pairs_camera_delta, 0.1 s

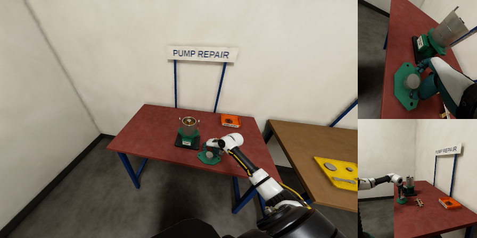R 208 228 800, 1 79 62, -72 -42 55, 63, tips 15 8 124, 23 85 125, 6 86 125, -10 40 66, -22 39 60. Base. Camera 733, 0 -79 -62

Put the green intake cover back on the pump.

position x=+0 y=+17 z=+15 rotation rx=+0.0 ry=-0.3 rz=-0.2 grip=+1 thumb thumb_x=+0 thumb_y=+0 thumb_z=+0 index index_x=+0 index_y=+0 index_z=+0 middle middle_x=+0 middle_y=+0 middle_z=+0 ring ring_x=+0 ring_y=+0 ring_z=+1 little little_x=+0 little_y=-1 little_z=+0
